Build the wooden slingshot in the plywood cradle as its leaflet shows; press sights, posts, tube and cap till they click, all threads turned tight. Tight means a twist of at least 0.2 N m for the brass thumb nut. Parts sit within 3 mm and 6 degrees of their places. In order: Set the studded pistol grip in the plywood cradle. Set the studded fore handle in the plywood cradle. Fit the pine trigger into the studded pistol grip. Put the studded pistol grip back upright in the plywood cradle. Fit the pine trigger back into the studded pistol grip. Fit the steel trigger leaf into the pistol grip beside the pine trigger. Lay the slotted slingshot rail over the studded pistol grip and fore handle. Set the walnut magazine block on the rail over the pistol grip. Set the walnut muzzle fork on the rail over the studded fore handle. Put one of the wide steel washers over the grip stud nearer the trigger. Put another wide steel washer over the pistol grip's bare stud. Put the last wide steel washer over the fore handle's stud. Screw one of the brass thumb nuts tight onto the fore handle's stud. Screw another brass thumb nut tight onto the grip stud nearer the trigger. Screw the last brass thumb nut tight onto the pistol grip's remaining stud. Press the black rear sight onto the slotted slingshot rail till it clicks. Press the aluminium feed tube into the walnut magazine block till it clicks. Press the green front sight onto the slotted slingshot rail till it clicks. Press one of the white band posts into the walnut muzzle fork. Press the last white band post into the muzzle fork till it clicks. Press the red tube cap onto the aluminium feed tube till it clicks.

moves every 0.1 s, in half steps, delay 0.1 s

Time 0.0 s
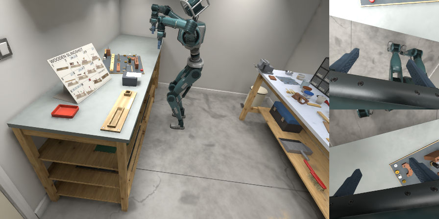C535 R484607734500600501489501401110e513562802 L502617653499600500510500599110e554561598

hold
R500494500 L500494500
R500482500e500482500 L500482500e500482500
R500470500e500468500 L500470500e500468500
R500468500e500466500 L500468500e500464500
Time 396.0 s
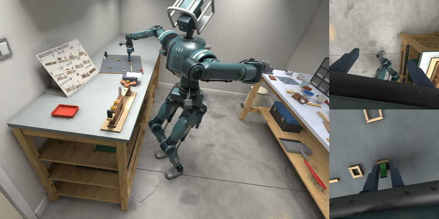C535 R430668688500600500483500598025e497589664 L527609384500600500407500535110e593565418

hold
hold
hold
hold
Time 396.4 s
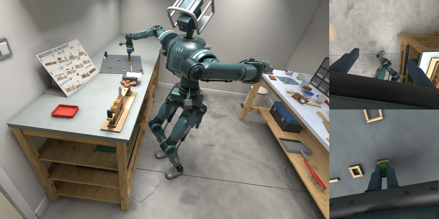C535 R430668688500600500483500599011e497588664 L527609384500600500407500536110e593565418

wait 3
R500490500
R500478500
R500462493e512502504
R503454482
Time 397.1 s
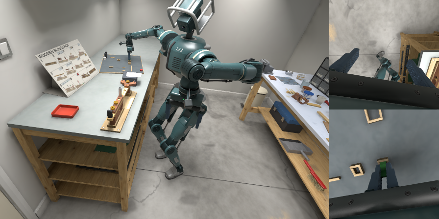C535 R430665687500600500483500599011e499588665 L527609384500600500407500536110e593565418

R506456455499502498500
R510464427499504498500
R509472406
R510476396500504500500e525496503
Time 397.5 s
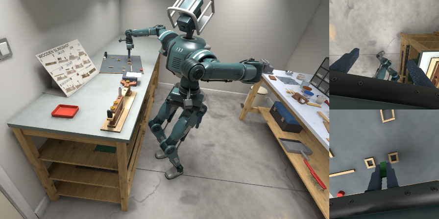C535 R431656676500600500485500599011e505586666 L527609384500600500407500535110e593565418

R512480392499506498500e513500502
R512480392e510500501
R512480392499504498500e497498499
R511478393499504498500e490500499
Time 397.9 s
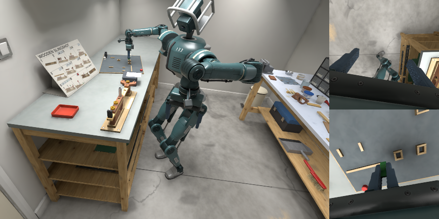C535 R434652653500600500488500599011e507586666 L527609384500600500407500535110e593565418

R510480392499504498500e477504497
R511480393500504500500e472504496
R511480393498506501500e466506494
R512480392497506499500e454508490
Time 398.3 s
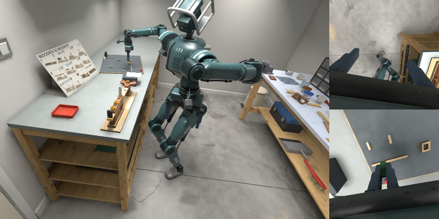C535 R436647630500600501491499600011e501587665 L527609384500600500407500536110e593565418

R512480392499504498500e443512487
R511482393499504498500
R510482392500504500500
R512484392500504500500
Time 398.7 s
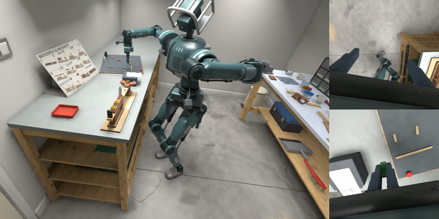C535 R438643608500600500494500600011e488589661 L527609384500600500407500536110e593565418

R512486392499506498500
R511486391499506498500
R510488392500504500500
R510490392498504501500
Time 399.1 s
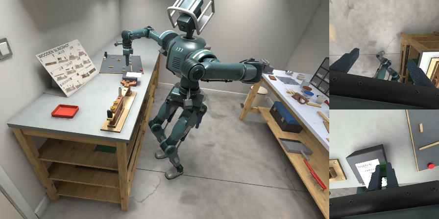C535 R441640584500600501498499600011e469592651 L527609384500600500407500536110e593565418

R510490392498506501500
R510488392e419502411
R511488391499504498500e427498409
R512488392499506498500
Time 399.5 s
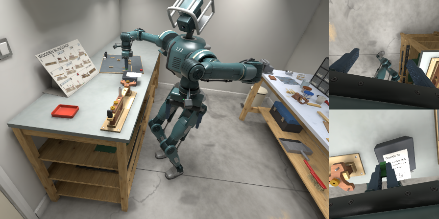C535 R443638561500600500501500600011e452593632 L527609384500600500407500536110e593565418

R512490392
R511490391500504500500
R511494391498504501500
R510498392498504501500
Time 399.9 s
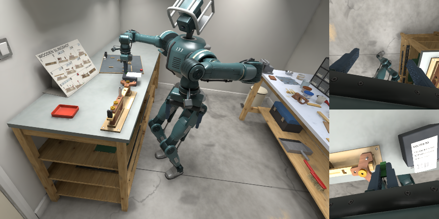C535 R446635538501600501505499600011e442593609 L527609384500600500407500536110e593565418

R511508393498504501500
R512520395500506500500
R510532408
R507538426
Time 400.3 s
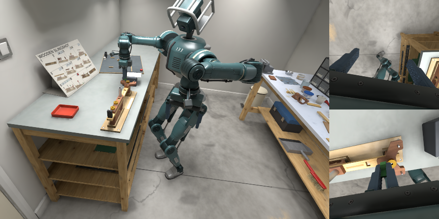C535 R448638515500600501508499600011e439594587 L527609384500600500407500535110e593565418

R503540454497502499500
R502534480
R500522496
hold
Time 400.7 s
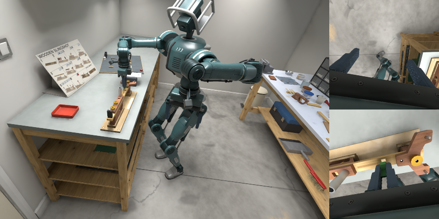C535 R449646507501600500509500600011e440598582 L527609384500600500407500536110e593565418

hold
hold
R500500500501500502500
R500502500
R502506499501500502500
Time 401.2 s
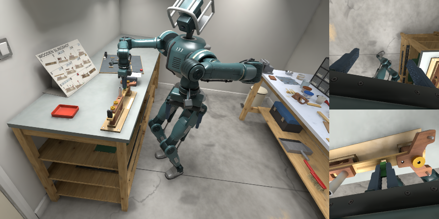C535 R449646507500600500509500600011e440598581 L527609384500600500407500535110e593565418

R502510499
R500510500
R500510500
R500510500
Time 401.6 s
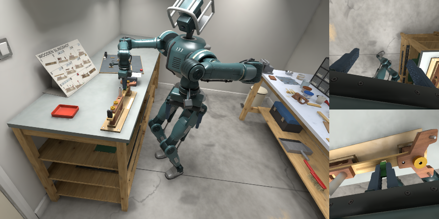C535 R449648507499600500509500600011e440599581 L527609384500600500407500536110e593565418

R500512500
R500512500
R500510500
R500508500
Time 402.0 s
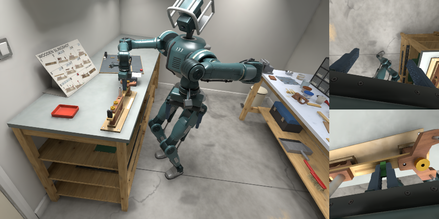C535 R449651507499600500509500600011e440600581 L527609384500600500407500536110e593565418

hold
R500500500
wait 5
R500502500
R500506500
R500508500
R500512500
R500516500
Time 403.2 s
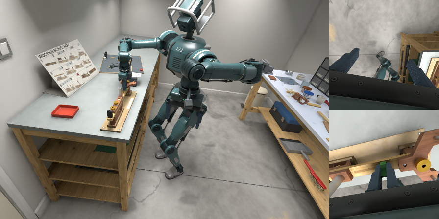C535 R449651507499600500509500600011e440600581 L527609384500600500407500536110e593565418

R500520500
R500522500
R498526501
R498530501
R498532501
R497500499500500500500
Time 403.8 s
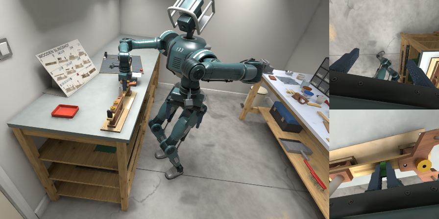C535 R449651507499600500509500600011e440600581 L527609385500600500407500536110e593565418

hold
hold
hold
hold
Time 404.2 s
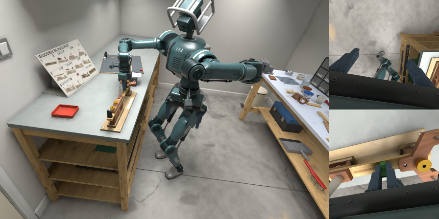C535 R449651507499600500509500600011e440600581 L527609384500600500407500535110e593565418

hold
R500500500500500500511
hold
hold
hold
